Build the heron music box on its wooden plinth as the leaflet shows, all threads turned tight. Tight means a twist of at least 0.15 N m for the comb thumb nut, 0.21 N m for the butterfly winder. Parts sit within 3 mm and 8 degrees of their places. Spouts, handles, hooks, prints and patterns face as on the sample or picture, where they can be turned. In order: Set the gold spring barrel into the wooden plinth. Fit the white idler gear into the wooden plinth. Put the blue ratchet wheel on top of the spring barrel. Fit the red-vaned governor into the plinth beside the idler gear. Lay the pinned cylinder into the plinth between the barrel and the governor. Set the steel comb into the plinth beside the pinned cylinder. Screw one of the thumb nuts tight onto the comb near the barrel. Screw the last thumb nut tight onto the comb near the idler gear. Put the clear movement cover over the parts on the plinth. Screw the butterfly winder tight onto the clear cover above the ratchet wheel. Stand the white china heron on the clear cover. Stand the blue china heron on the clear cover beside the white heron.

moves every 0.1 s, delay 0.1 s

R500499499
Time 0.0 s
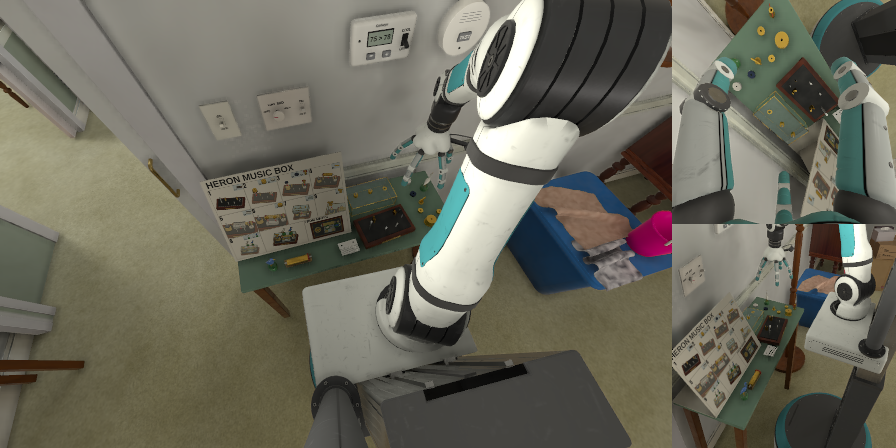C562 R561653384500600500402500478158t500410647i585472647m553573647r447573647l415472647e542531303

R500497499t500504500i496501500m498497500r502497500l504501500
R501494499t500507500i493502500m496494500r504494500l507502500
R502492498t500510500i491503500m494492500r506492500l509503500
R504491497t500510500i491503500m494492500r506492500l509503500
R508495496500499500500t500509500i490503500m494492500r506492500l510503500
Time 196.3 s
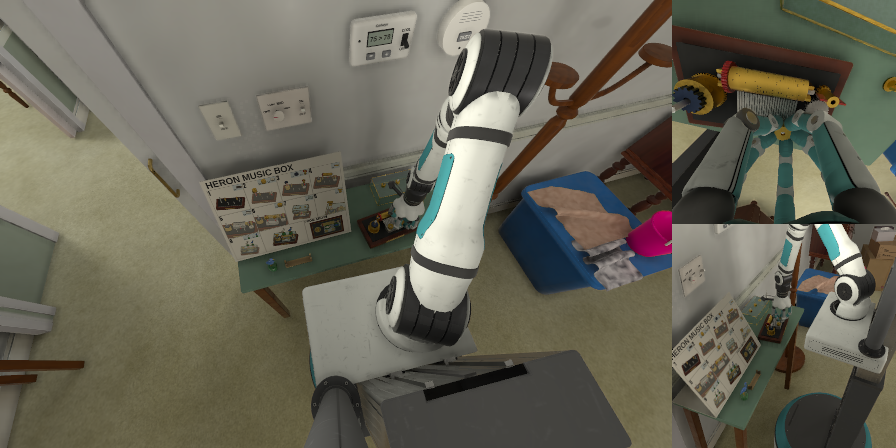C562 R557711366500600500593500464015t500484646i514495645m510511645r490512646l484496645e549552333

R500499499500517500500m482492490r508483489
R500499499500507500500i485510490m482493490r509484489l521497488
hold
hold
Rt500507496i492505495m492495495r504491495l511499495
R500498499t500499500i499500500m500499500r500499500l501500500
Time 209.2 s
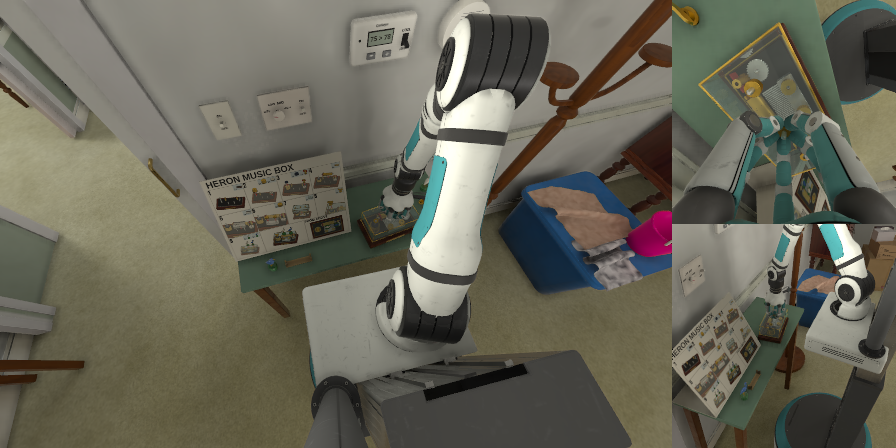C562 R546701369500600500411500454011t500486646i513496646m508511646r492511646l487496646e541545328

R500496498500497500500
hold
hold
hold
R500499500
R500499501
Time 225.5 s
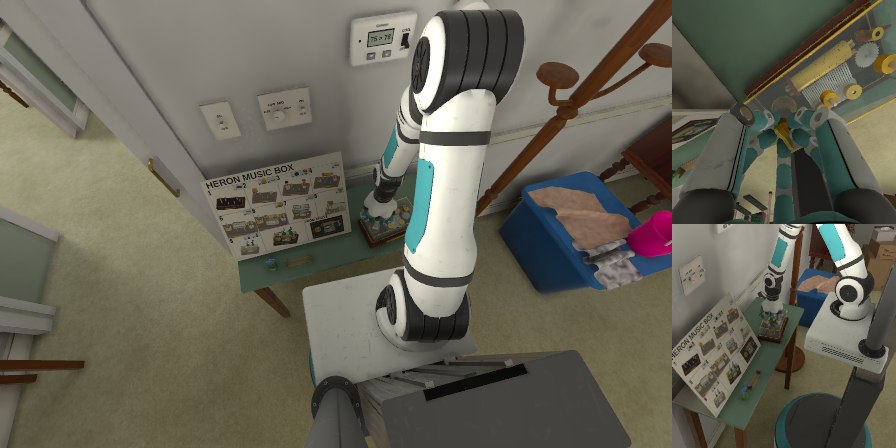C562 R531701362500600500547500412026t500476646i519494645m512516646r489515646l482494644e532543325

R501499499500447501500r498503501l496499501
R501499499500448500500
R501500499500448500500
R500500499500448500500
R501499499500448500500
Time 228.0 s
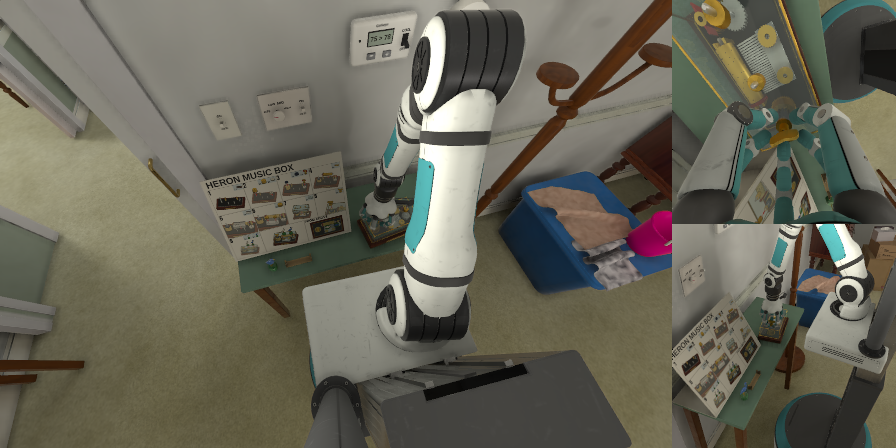C562 R531701362500600500422500437033t500475646i523492646m514520647r485520647l476492646e532543325

R501499499500454500500
R501499499500473500500
hold
hold
Rt500502500i498501500m499498500r502498500l501500500
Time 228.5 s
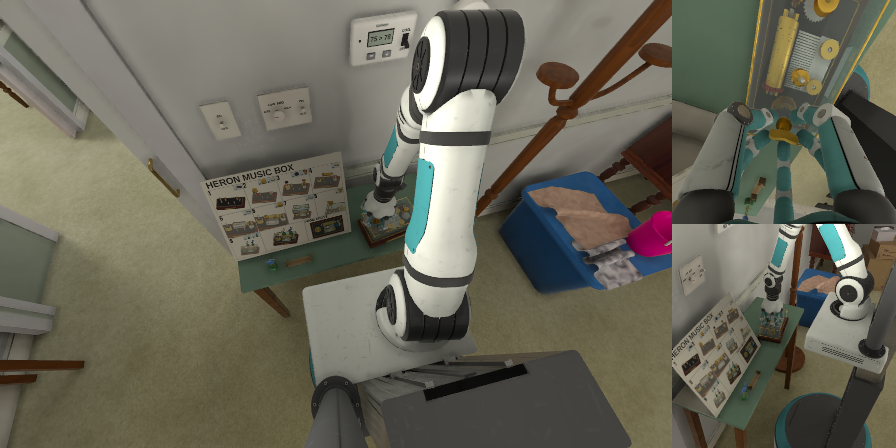C562 R531700362500600500474500403033t500475646i523492646m514520647r485520647l476492646e532543325

R501500499t500506500i495502500m497495500r504495500l505501500
Rt500509500i492503500m495493500r506493500l508502500
Rt500510500m497496500r503495500l510503500
Rt500505500m496496500r503495500l504502500
Rt500504500i496501500m499499500r502496500l504502500
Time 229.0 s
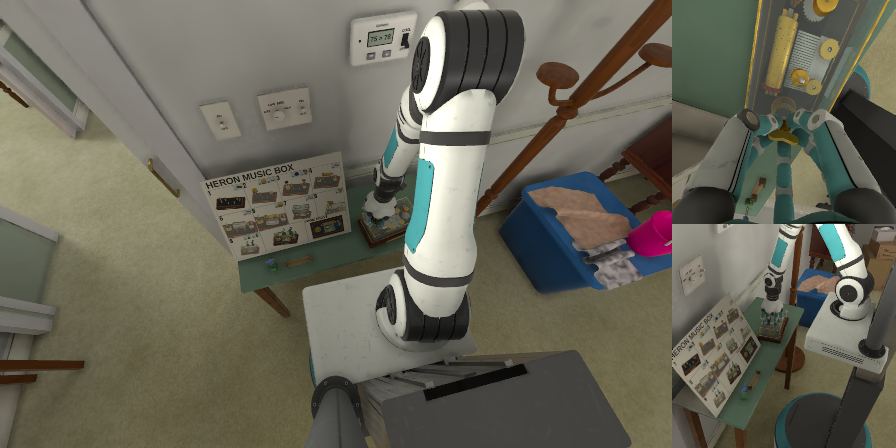C562 R531701362500600500474500403018t500485647i516495647m511515647r490514647l484494647e532543325

Rt500502499i497501499m497496498r503497498l502501499
Rt500503498i496501498m497495497r503497497l503501498
Rt500504498i495501498m496494497r503496498l504501498
R500500500
R500500500i497501499
hold
R500501499500506500500r501498498
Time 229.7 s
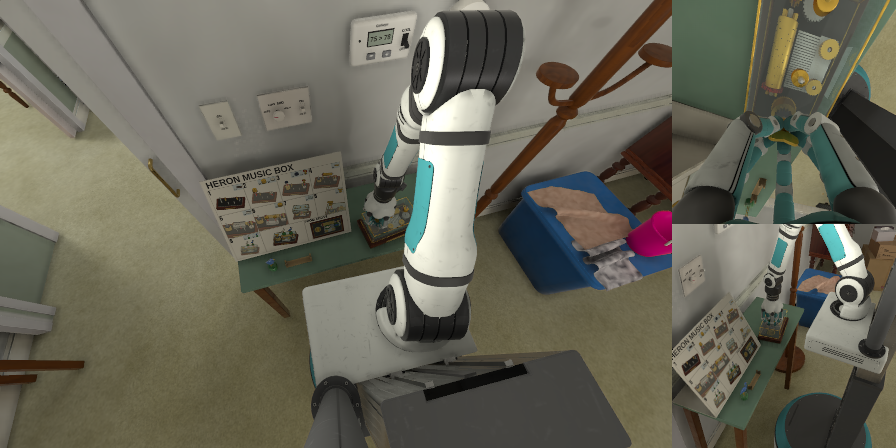C562 R531701362500600500474500403011t500486646i512496646m509513647r493509646l487496645e532543326

R500501499500526500500
R501500499500544500500t500504498i497501498r501497498
R501500499500551500500i496501498l503501499
R500500499500553500500i497501498
R500500499500553500500
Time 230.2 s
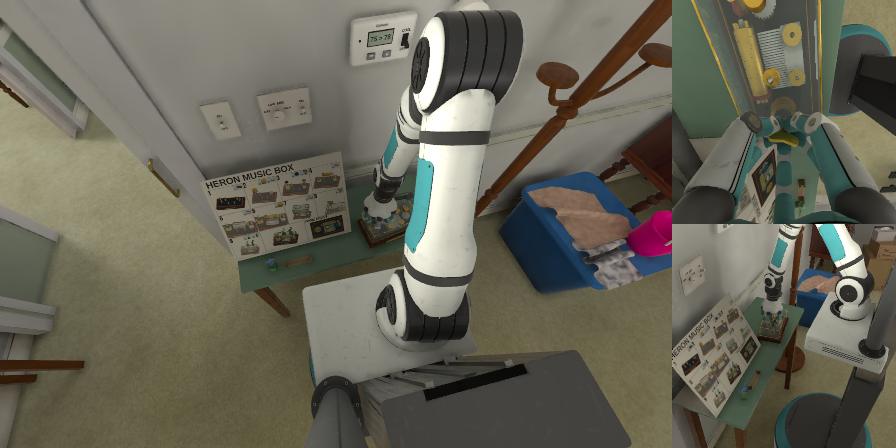C562 R531701362500600500428500431011t500487646i512496645m509512647r493509645l487496645e532543326

R501500499500552500500
R501500499500552500500
R501500499500553500500
R501500499500553500500
R501500499500552501500
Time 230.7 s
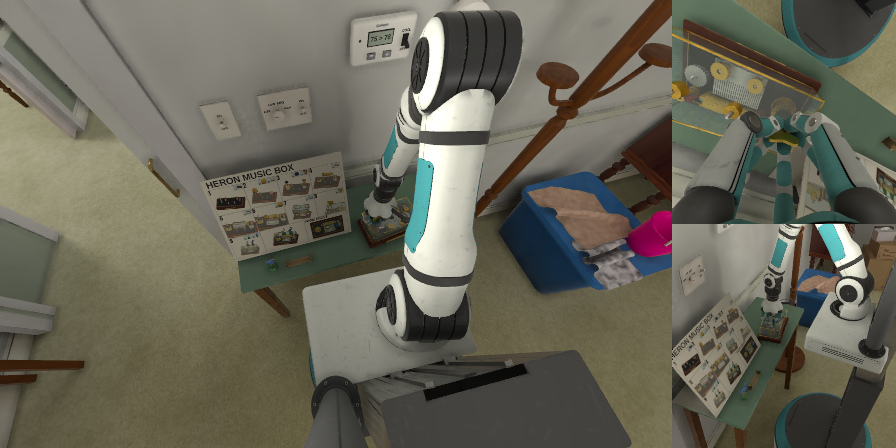C562 R531701362500600500403500522011t500487646i512496645m509512647r493510645l487496646e532543326

R501500499500552501500
R501500499500552500500
R500500499500552500500
R500500498500553500500
R501500498500553500500
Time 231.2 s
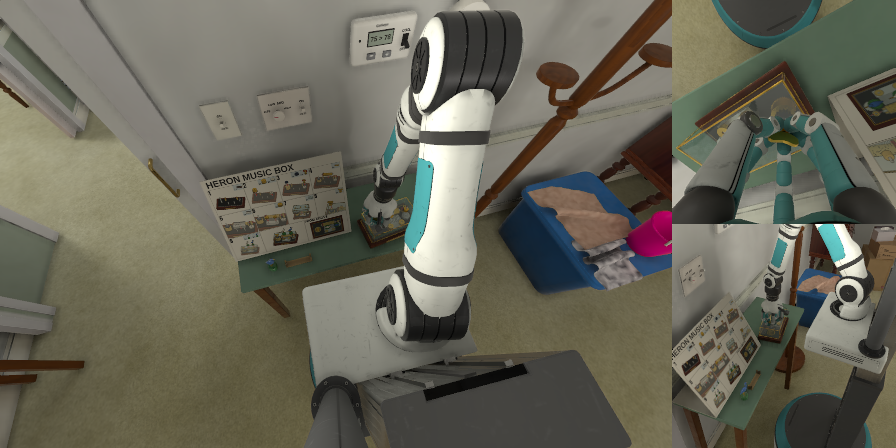C562 R531701362500600500455500589011t500487646i512496645m509512647r493510645l487496646e532543326

R500500498500552500500
R500500498500552501500
R501500499500552501500t500503499r502496498l504500498
R500500499500553500500
R500499499500553500500
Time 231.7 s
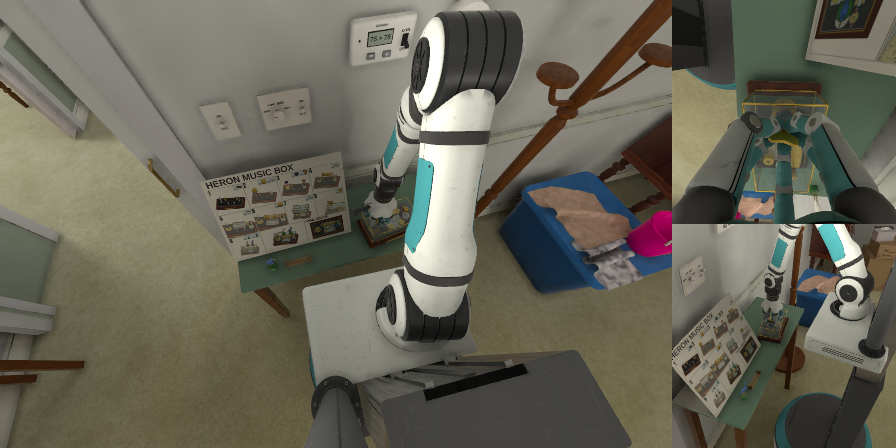C562 R531701362500600500557500582011t500487646i512497645m509512647r493510645l488497646e532543326

R500499499500552500500
R500500499500552500500
R500500499501552500500
R500499499501553500500
R500499499500553500500
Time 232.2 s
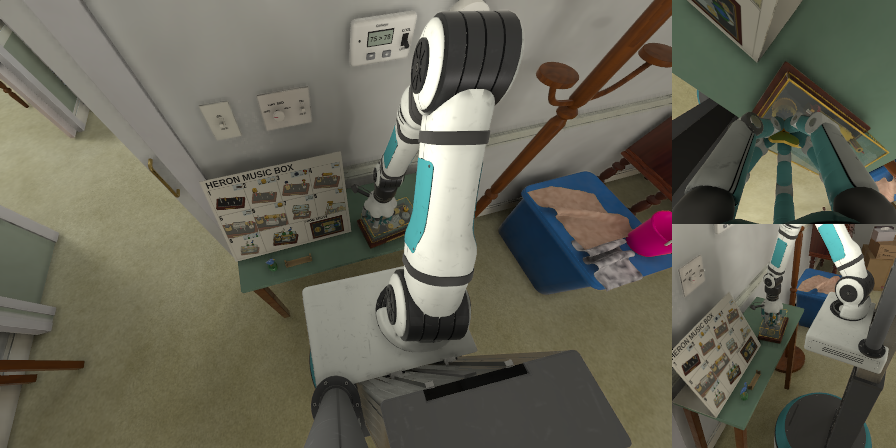C562 R531701362500600500600500498011t500488646i512497645m509512647r493510645l488497645e532543326

R500499499500552500500
R500499499500552500500
R500499499500553500500
R500499499500551500500
R500499499501535500500
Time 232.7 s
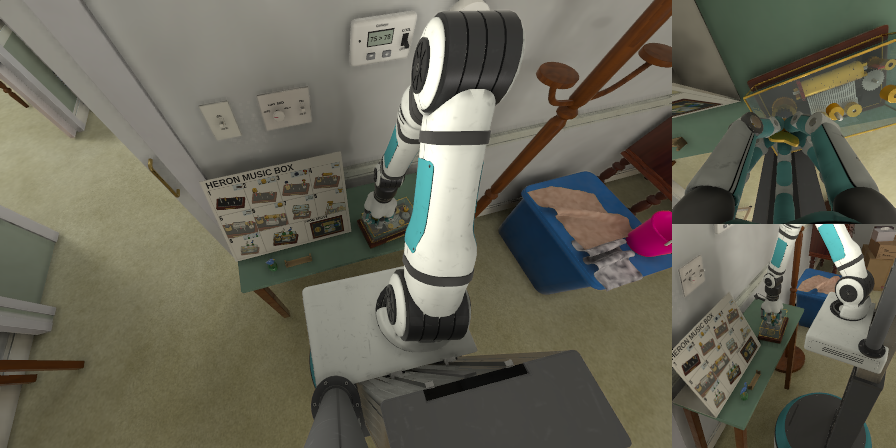C562 R531701362500600500562500421011t500487646i512497645m510512647r494510645l488496645e532543326

hold
R500499499500502500500
hold
Rt500503498i498500499r501496498
Rt500501499i499500499m498499499r500498499l501500499
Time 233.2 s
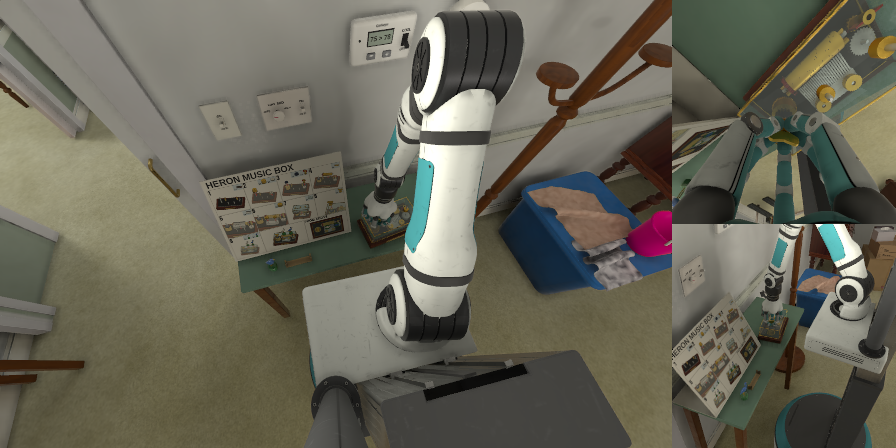C562 R531701362500600500525500403011t500487647i512496645m510512647r494510645l488496645e532543326

R500498499t500499500i501500500m500501500r500501500l499500500
hold
R500498500m500501500r499501500l499500500
Rt500499500i501500500m500501500r499501500
R501498499500499500500t500498500i502499500m501502499r498502500l497499500
R501498499500483500500t500493500i506498500m503504499r496505500l494498500
R500498499500462500500t500490500i510497501m505508499r494508501l490497501
R500499499500451500500i508497501m506508499r494507501l492497501
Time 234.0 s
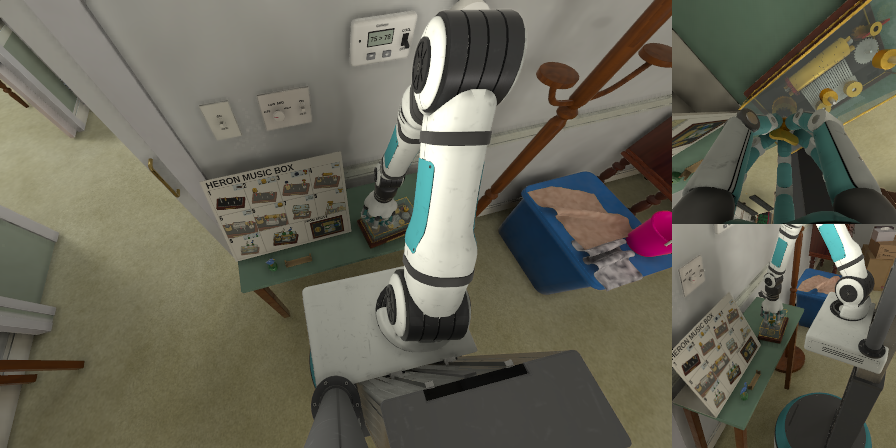C562 R531701362500600500542500409021t500481647i517495645m513517647r491514645l483495645e533543325

R501499499500449500500m503504500
R501499499500449500500m500500501
R501499499500449500500m498498500r499501500
R501500499500448500500
R501500500500448500500
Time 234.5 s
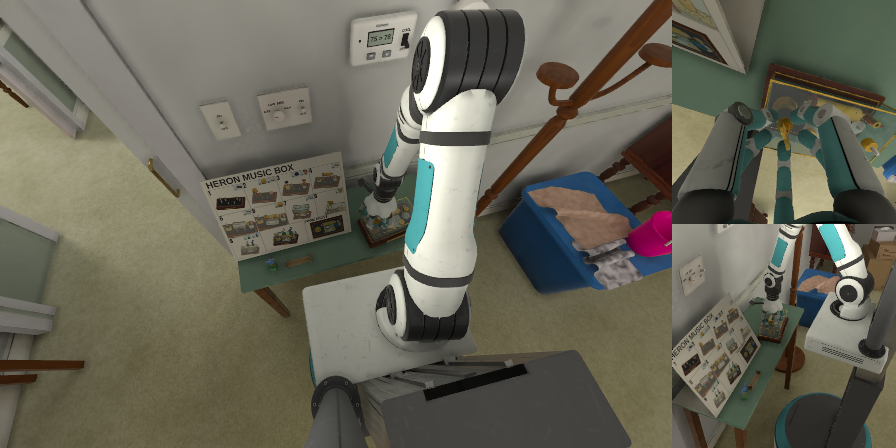C562 R531700362500600500598500483034t500475647i523492647m515521647r486519646l477492646e532543325

R500499500500448500500
R500499499500448501500
R501499499500449501500
R501500499500449500500
R501500499500448500500
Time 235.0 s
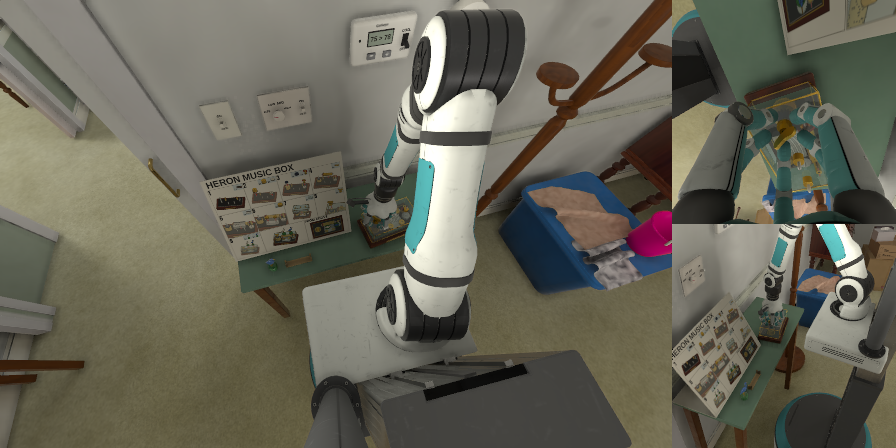C562 R531700362500600500577500564034t500475647i524492647m515521646r486520646l477492646e533543325

R501499499500448500500
R501499499500449500500
R500499499500449500500
R500499500500448500500
R501499500500448500500
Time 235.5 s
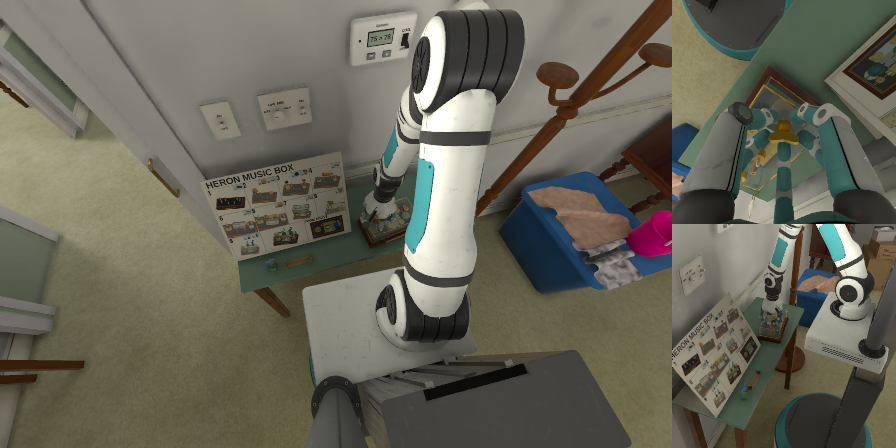C562 R531701362500600500491500600034t500475647i524492647m515521646r486520646l477492646e532543325

R501500499500448500500
R501500499500449500500
R500499499500449500500
R500499499500448500500
R501499499500448500500
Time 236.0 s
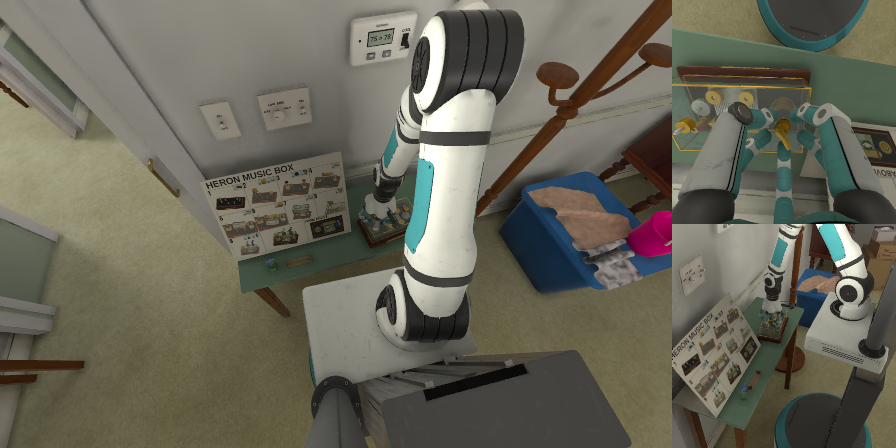C562 R531701362500600500408500540034t500475647i524492647m515521646r486520646l477492646e532543325

R501499499500448500500
R501499499500449500500
R501500499500449500500
R501500500500448500500
R501499500500448500500
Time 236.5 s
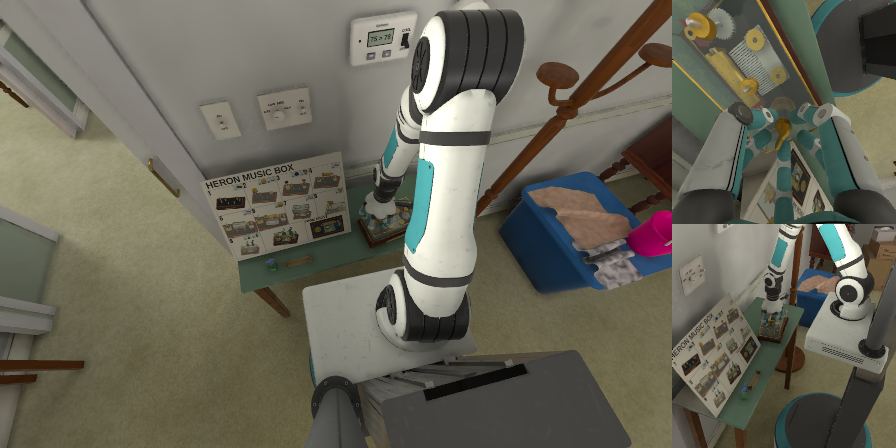C562 R531701362500600500415500447034t500475647i524492647m515521646r486520646l477492646e532543325

R500499499500448501500
R500499499500458501500
R501499499500479500500
hold
hold
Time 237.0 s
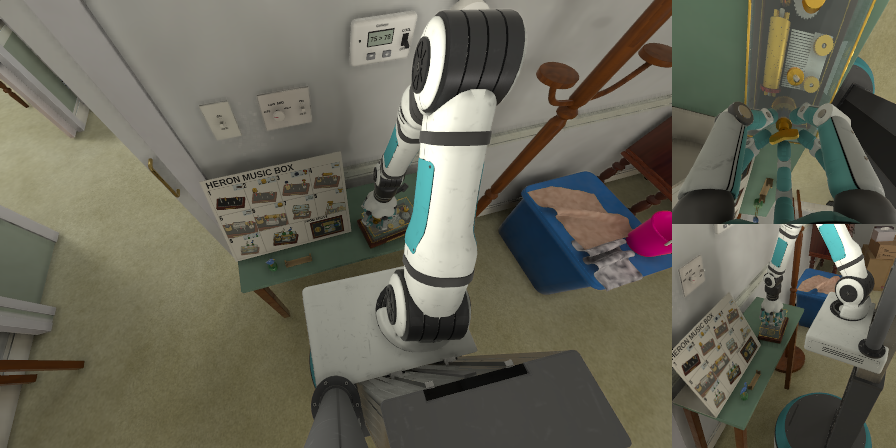C562 R531700362500600500467500406034t500475647i524492647m515521646r486520646l477492646e532543325

R500500499500500500500t500504500i497501500m499498500r501498500l503501500
Rt500507499i494502500m497495500r503495500l506502500
R501500499t500510499i491503500m495492500r505493500l509503500
Rt500505500i495502500m494492500r506492500l505502500
Rt500504500i495502500m497496500r503496500
Rm498498500l502501499
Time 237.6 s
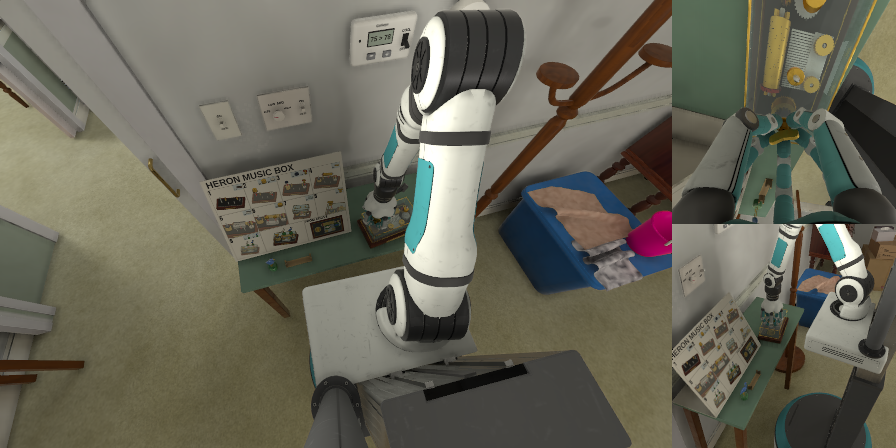C562 R531701362500600500467500406018t500484646i517495647m511514647r490514647l482494647e532543325

Rt500503498i495501497m498497497r502498497l507502496
Rr502497497
Rt500502499i495501497m498497498r502497498l508502497
hold
Ri496502499r501499500
R501499499
R501500499
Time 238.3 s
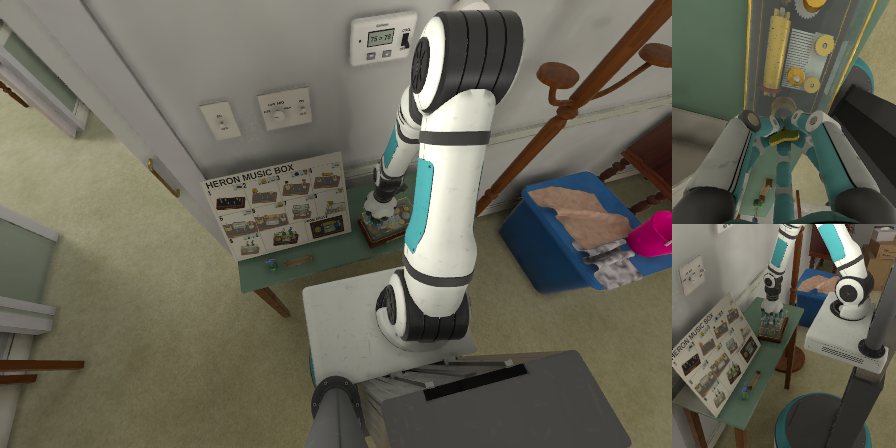C562 R531701362500600500467500406010t500486645i513495646m508511645r493510645l484495647e532543325

hold
R501500499501508500500l506502497
R501500499501526500500i497502498
R501500499500539500500
R501500499500544501500
R501500499500545501500r502498499
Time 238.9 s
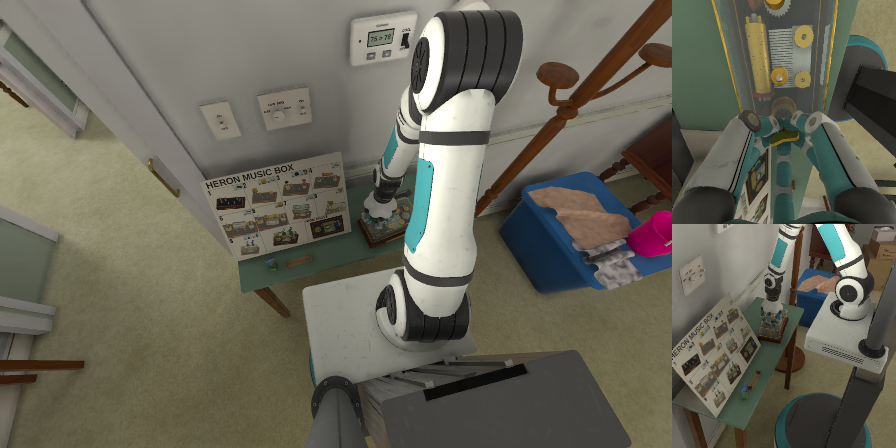C562 R531701362500600500438500422010t500486645i513495646m508511645r493510645l484495647e532543326

R501500499500545500500t500502499l507501497
R500499499500544500500m499498499
R500499499500544500500
R501500498500545500500
R501499498500545500500l506502497
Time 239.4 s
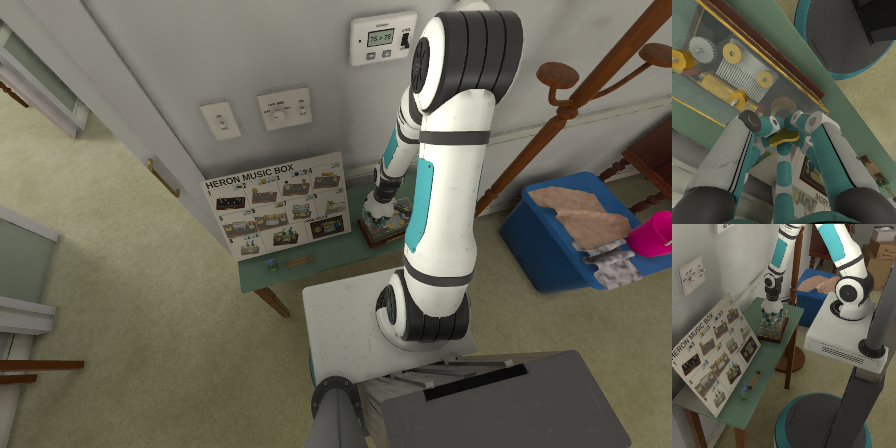C562 R531701362500600500400500494009t500487645i513496646m508510645r493509645l485495647e532543326

R500499498500536500500
R500499498500519500500t500501500
Ri498502499
hold
Rr502497498
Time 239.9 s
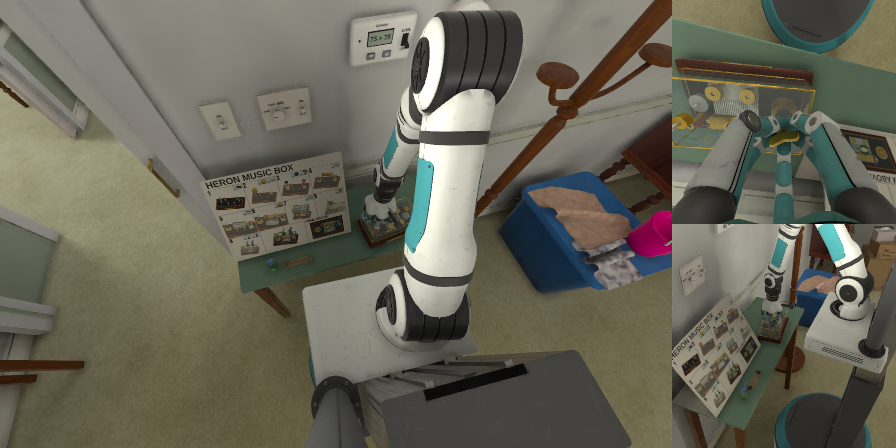C562 R531701362500600500410500543009t500487645i513496646m508511645r493510645l485496647e532543326

R500499498500508500500
R500499498500526500500l507501497
R500499498500540500500i498503499
R500499498500546500500
R500499498500547500500r503497498
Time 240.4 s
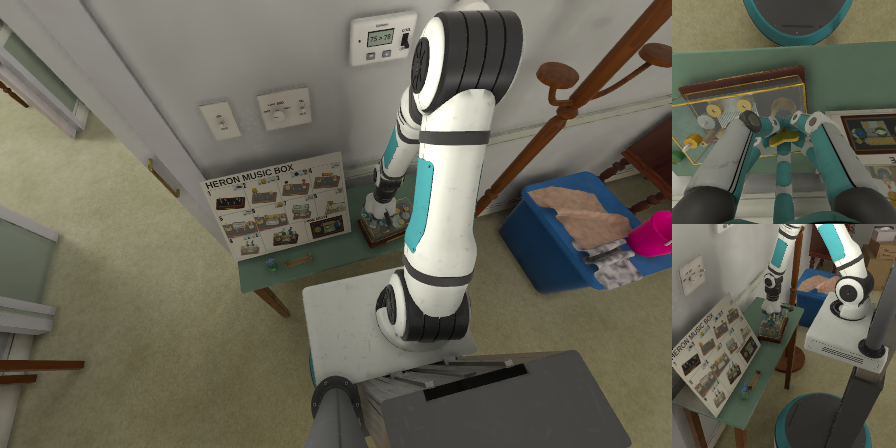C562 R531701362500600500430500571009t500487646i513496646m507511645r493510645l485495647e532543326

R500499498500546500500i498502499
R500499499500546500500
R500499499500547500500
R500499499500547500500
R500499499500546500500
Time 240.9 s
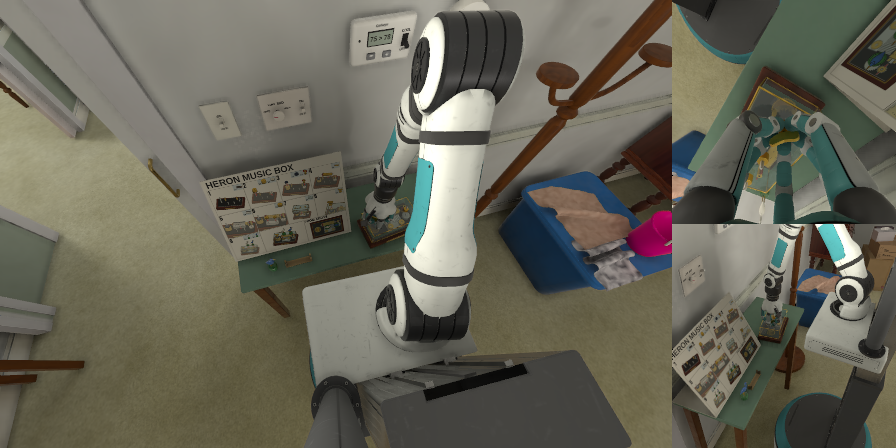C562 R531701362500600500509500600009t500487645i513496646m508511645r493510645l485496647e532543326

R499499499500546500500l506501497
R499499499500547500500
R500499499500538500500i496500498r501498499
R500499499500519500500
hold
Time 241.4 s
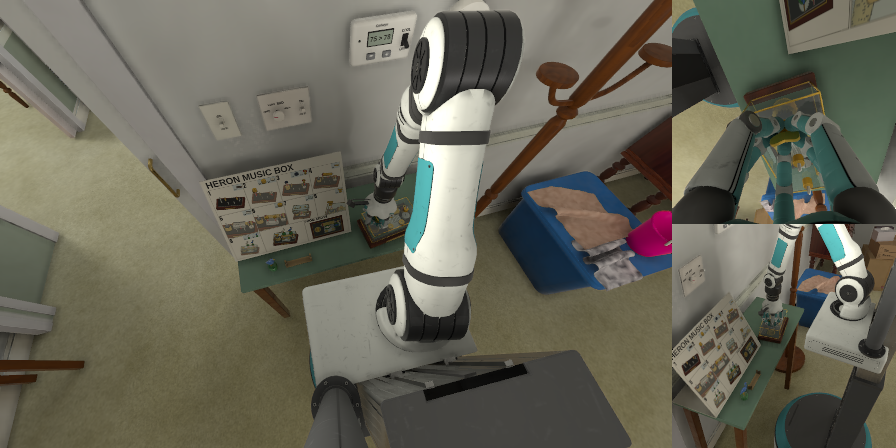C562 R531701362500600500576500565010t500487645i513497646m508511645r493510645l485496647e532543326

Ri496501498m498497499
R500499499501500500500
hold
hold
R500499499499521500500
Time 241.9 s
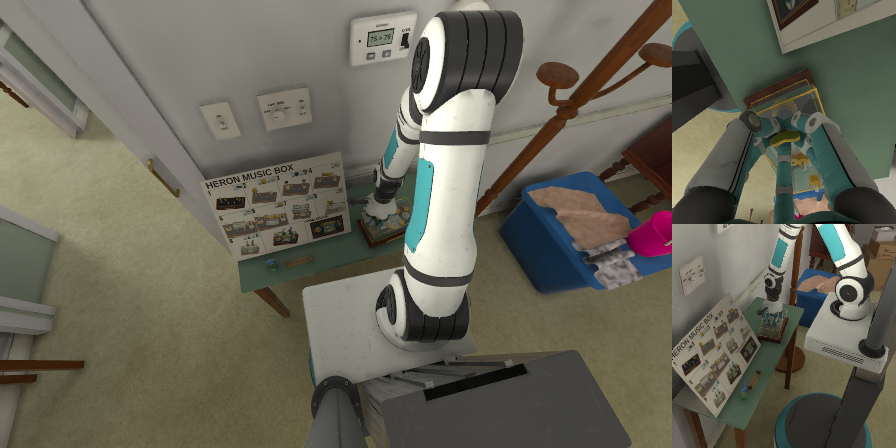C562 R531701362500600501582500557009t500487645i513496646m508511646r493510645l485496647e532543326

R500499499499542500500
R500499499500550500500i496502498m498497498
R500499499501551500500
R500499499500552500500
R500499500500552500500
